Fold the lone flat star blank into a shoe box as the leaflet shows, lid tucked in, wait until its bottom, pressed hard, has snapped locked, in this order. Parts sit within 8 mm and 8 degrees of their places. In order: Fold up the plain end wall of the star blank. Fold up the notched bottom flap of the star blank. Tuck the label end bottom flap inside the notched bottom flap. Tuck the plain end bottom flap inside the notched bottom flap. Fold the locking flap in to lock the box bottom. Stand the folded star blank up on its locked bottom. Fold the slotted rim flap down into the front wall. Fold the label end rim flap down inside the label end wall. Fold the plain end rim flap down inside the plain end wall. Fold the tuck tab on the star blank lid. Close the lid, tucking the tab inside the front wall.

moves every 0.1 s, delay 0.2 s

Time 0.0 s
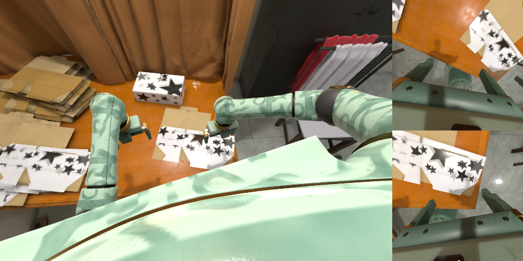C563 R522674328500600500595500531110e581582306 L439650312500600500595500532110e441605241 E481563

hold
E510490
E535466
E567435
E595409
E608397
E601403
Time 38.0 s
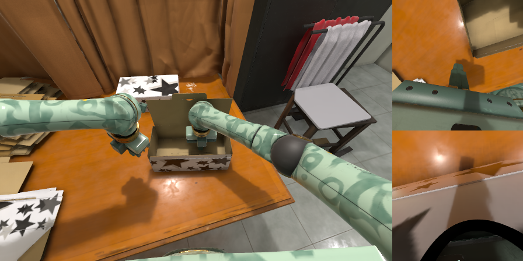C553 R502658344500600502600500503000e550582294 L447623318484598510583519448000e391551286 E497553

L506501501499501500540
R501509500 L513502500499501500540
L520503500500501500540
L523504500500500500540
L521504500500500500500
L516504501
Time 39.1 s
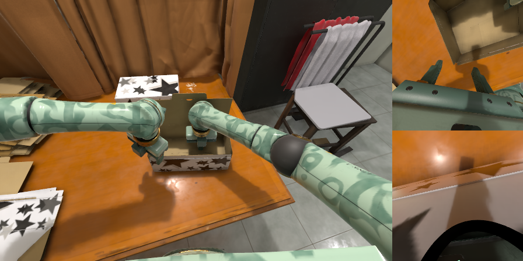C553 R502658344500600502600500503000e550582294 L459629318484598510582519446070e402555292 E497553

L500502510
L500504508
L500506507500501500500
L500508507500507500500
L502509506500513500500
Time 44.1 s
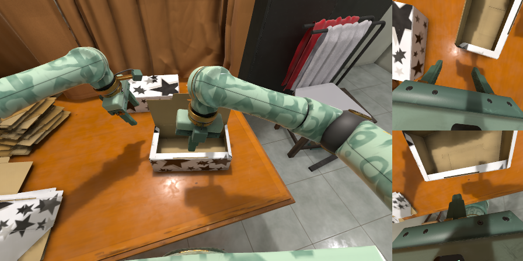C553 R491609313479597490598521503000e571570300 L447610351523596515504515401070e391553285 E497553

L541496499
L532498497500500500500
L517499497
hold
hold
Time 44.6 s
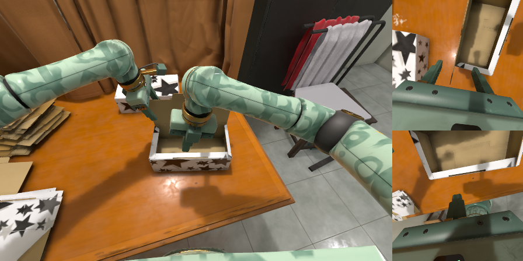C553 R489609313478597490597522503000e570570300 L464608351524596516503516401070e400553291 E497553

hold
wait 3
L500499498
hold
hold
L500500500
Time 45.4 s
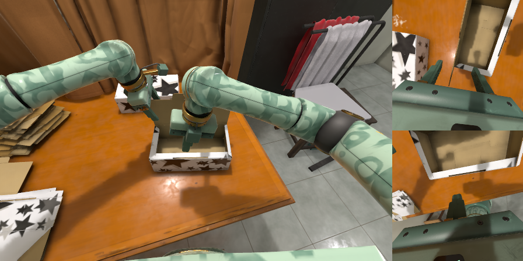C553 R489609313478597491597522503000e570570300 L464608351524596516503516401070e400553291 E497553

hold
L502500500500500500460
L504499500500501500460
L504500498503501500460
L502501493507500500471
L500503488511500501500
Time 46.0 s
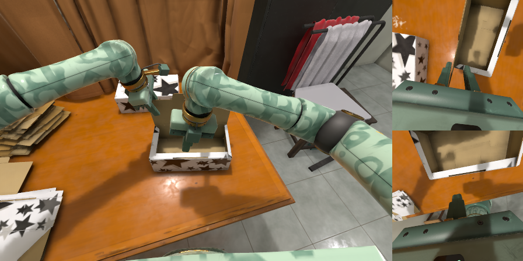C553 R489609313478597490597522503000e570570300 L465608351524595518502518402016e400553291 E497553

L499505485515500501500
L499507483517500501500
L500508482517500501500
L501509482517501501500
L501511483517501501500
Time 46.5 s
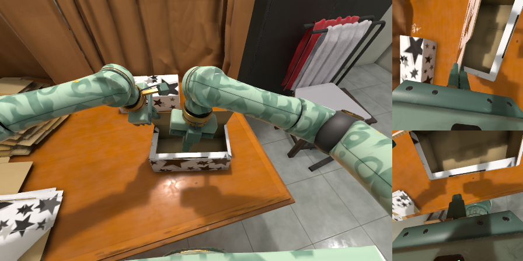C553 R489609313478597490597522503000e570570300 L465611343523587544503545411001e390558283 E497553

L500512484517500501500
L500513485517500501500
L500515487516501501500
L500516488516501501500
R501502501 L500516488516500501500e500521482
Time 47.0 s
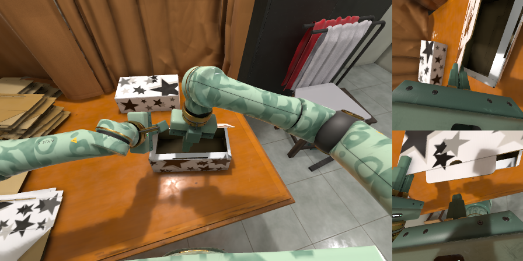C553 R489609313478597490597522503000e570570300 L465617335523566572502573432001e386571272 E497553

R502506503500501500500 L500517489515500501500
R502510505 L500516491514500501500
R501514505 L500514493511500501500
R500519503 L499512495508500501500
R500525500e497518490 L499510497506500501500
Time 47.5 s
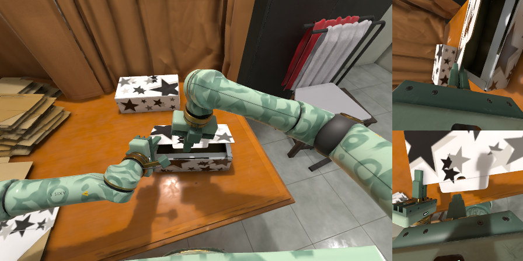C553 R490614315478597491597522502000e570573298 L466624330523541588502591458001e386582262 E497553

R500525498 L499509498504500501500
R500521498 L499507498503500501500
R500516500 L500506498502499501500
R500514502 L500506498501499501500
R500512505 L499505499501500501500
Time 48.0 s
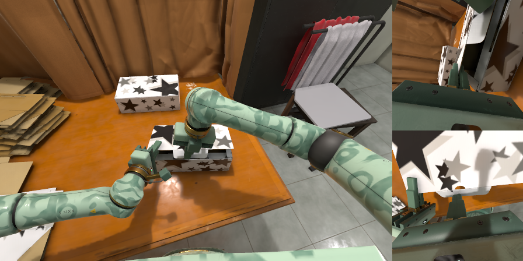C553 R490625315478597491597522502000e569580294 L466627329523530593501595469001e388586259 E497553

R500509506 L499505499500500501500
R500506506 L499504499499500501500
hold
hold
L500502499498500500500
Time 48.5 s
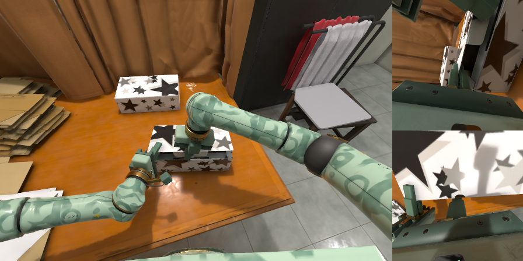C553 R489630317478597490597523503000e568582293 L466628329522526594501596473001e389587258 E497553

hold
hold
R499502499 L499504499499500501500
R497505497 L499505498501500501500
R497505497 L499506498502500501500
R499504499 L500506499502500501500
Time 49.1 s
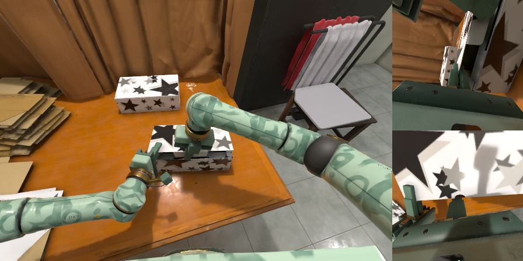C553 R489631317478597491597523502000e568583293 L466629328522524594501597475001e389588257 E497553

R500504500 L500506499501500501500
R500503501 L500505499501500500500
R500502501 L500505499501500500500
R500501502 L500505499501500501500
R500500503 L500505499
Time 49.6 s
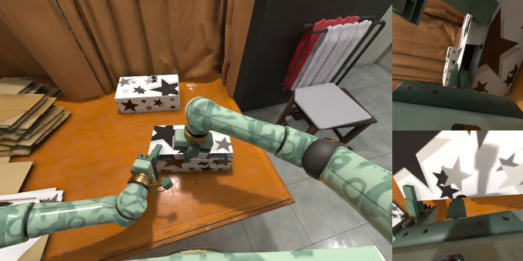C553 R489633317478597490597522502000e567584292 L466630328522517596501598482001e391590256 E497553

R500498502 L500505499500500501500
R500493498 L499505498501501500500
R500488495 L499505498
R500483498 L499504499499501501500
R500481506501501500500
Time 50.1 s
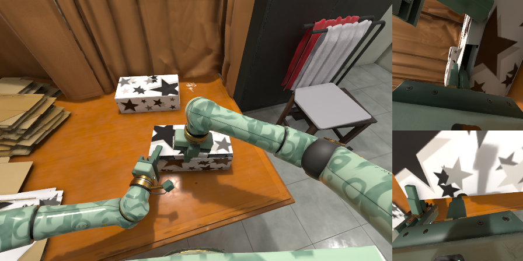C553 R489632316478597491597523502000e568583292 L466632328522513597501599487001e392592255 E497553

R500488524506502500500
R499496541512503500500e493499502
R498501548515503500500
R499504549516504500500
R499505550517504501500
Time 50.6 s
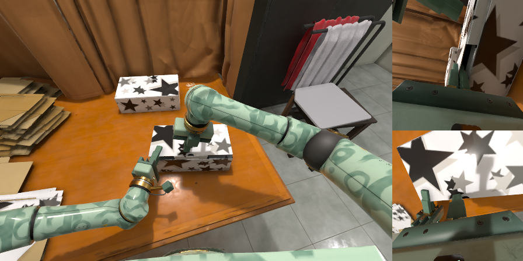C553 R488626328477597503597522502000e565580295 L466632328522512597500599487001e392592256 E497553

R499508546516503501500
R500512528510502500500
R500515510
R500511502
hold
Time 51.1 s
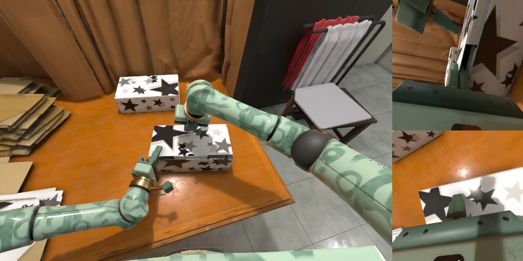C553 R488632349478594526597522502000e561581294 L466632328522512597501599487001e392592256 E497553

hold
R500503500 L500500500498500500512
R500504500 L500497500e498496503
R500504500 L500498499e498496503
L499497499
